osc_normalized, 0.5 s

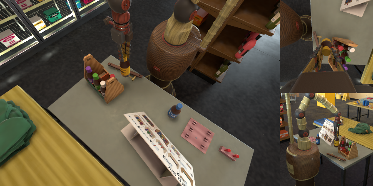R 445 -109 288, -1 0 -100, 100 8 -1, 29. Base. Camera 795 222 812, -39 -22 -89, -60 79 6

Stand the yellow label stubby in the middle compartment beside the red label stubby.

[0.356, -0.483, -0.112, 0.004, -0.003, -0.273, 1.00, 0.000, 0.000, 0.000]
